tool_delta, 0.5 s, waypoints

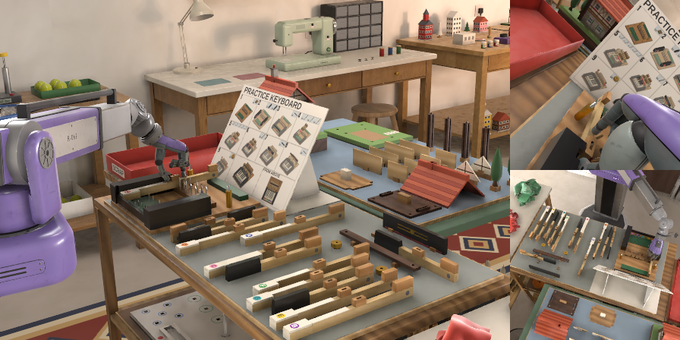R -248 640 1919, 6 100 -2, 85 -4 52, 19, tips 15 21 121, 15 73 123, 7 36 84, -8 31 76, -18 32 67. Base. Camera 714, -1 31 95, 100 4 0

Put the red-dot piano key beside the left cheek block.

R500500482500500500503t499498501i500500500m499501503r500500501l500501504 B500500500
